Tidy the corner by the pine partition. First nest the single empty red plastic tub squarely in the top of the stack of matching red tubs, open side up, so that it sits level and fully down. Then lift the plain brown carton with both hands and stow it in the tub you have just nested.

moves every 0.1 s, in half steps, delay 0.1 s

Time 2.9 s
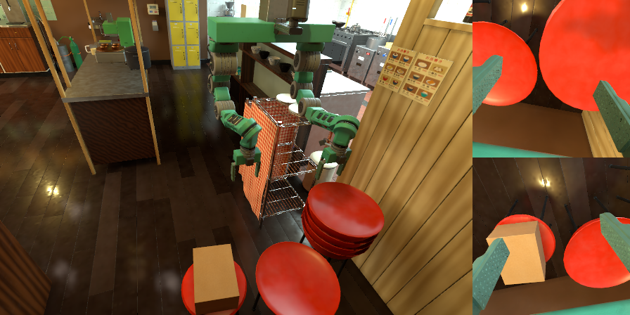C536 R517680455500600500595500530104e489638543 L611670453500600500595500530104e602628545

hold
R482498496497504508500
R452492486493512521500
R432486480489518528500
R424482480489522531500
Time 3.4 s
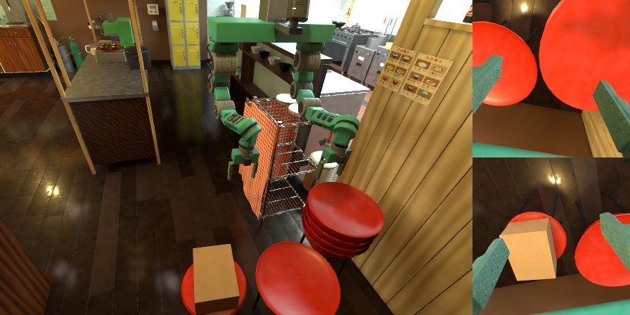C536 R511679453491600497596510525104e489637543 L611670453500600500595500530104e602628545

R424478483487522532500
R422474484487522532500
R425470487487520532500
R426466489487520532500
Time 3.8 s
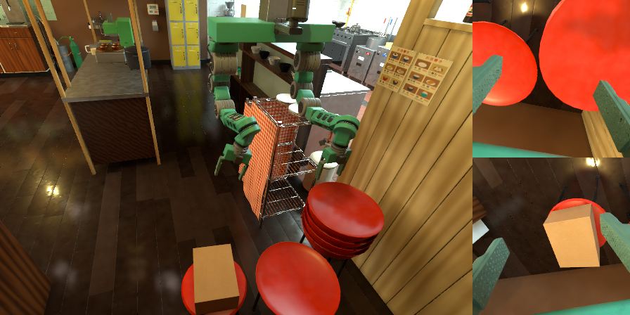C536 R496674450469595491594532508104e489637543 L611670453500600500595500530104e602628545

R429462491487520532500
R431458493487520532500e499486501 Le500502500
R432454497486520534500
R435450500484520532500
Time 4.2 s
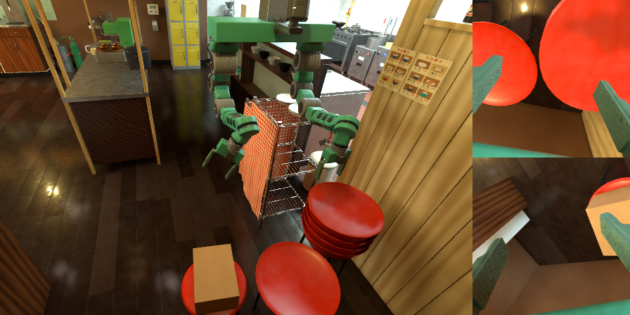C536 R481666448447584489585552492104e489635543 L611670453500600500595500530104e602628545

R438448503484520532500
R441442503484520532500
R443440506484520532500
R446440508486518531500
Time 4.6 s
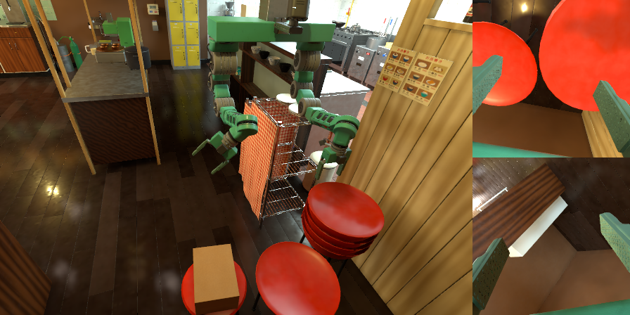C536 R469655449428569489569568474104e489634544 L611670453500600500595500530104e602628545

R449436511486518531500
R455432514484518532500
R459432515483518531500
R462432518483518531500
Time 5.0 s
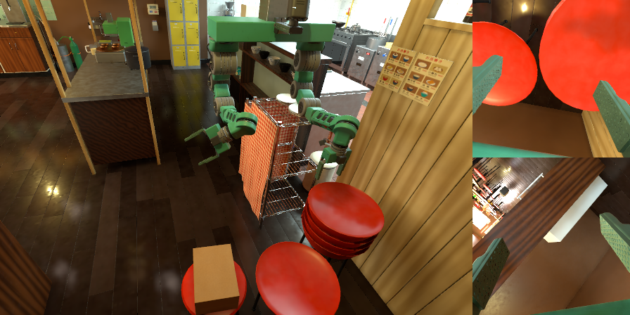C536 R459642451414551493549577459104e488633544 L611670453500600500595500530104e602628545

R465430521484518532500
R469426523483518534500
R474426525483518534500
R479426527483518534500
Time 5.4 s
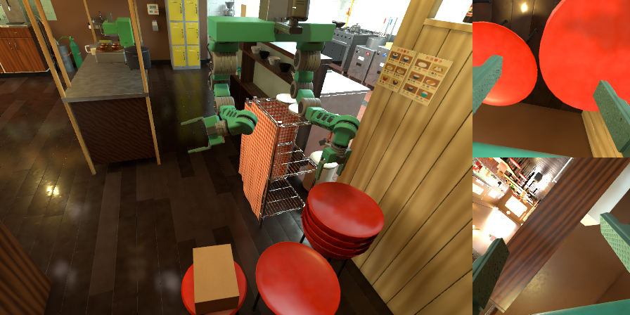C536 R452627455405530499525579444104e488633544 L611670453500600500595500530104e602628545

R483426528484518532500
R486426528483516531500
R491424531483516531500
R496426533483516534500e501512496
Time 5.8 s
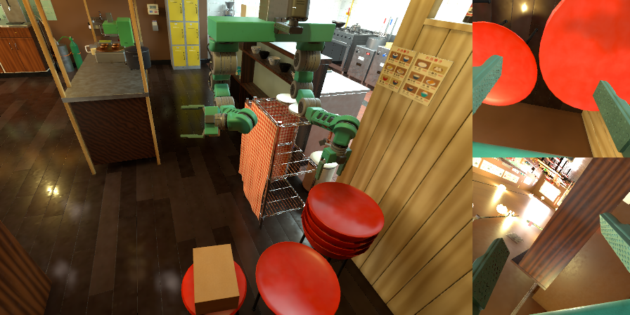C536 R449612461401509508501575433104e488632544 L611670453500600500595500530104e602628545

R503428534483516534500e500514494 Le500498500
R506430534483516534500
R510426535483516534500
R514430537486514534500
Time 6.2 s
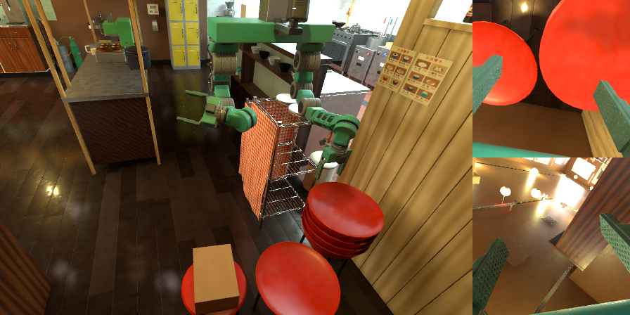C536 R449597468403487520477563426104e489634543 L611670453500600500595500530104e602628545

R518432538486514534500
R524436538484514535500
R528438537484514535500
R531438537484514535500
